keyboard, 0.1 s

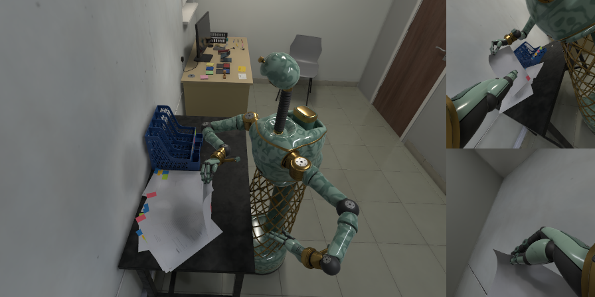R -45 750 657, -14 46 -88, -59 -75 -29, 0, tips 14 33 106, 19 41 105, 4 42 106. L 259 889 444, -10 95 29, 77 26 -58, 24, tips 46 -87 62, 22 -118 85, 3 -129 85. Camera 1102, 2 66 75, 100 -2 0

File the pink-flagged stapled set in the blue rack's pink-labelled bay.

R> a15 r15 w7 k1 e2 l1
